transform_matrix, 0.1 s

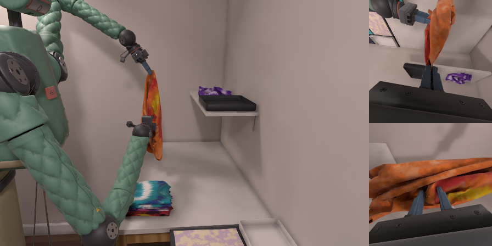R 530 364 1081, 28 96 -1, 0 1 100, 32. L 532 407 1344, 55 -17 -82, 27 96 -2, 3. Base. Camera 442 -1033 1472, 19 94 -27, 98 -19 2
right matrix: -0.961 0.002 0.277 0.530 0.277 0.006 0.961 0.364 0.000 1.000 -0.007 1.081; gripper: 0.032
left matrix: -0.793 0.267 0.547 0.532 0.209 0.964 -0.166 0.407 -0.572 -0.017 -0.820 1.344; gripper: 0.003
base: 0.000 0.000 0.000

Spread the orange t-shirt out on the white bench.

right matrix: -0.961 0.001 0.276 0.530 0.276 0.005 0.961 0.364 0.000 1.000 -0.005 1.081
left matrix: -0.794 0.265 0.548 0.532 0.208 0.964 -0.166 0.406 -0.572 -0.018 -0.820 1.344; gripper: 0.000
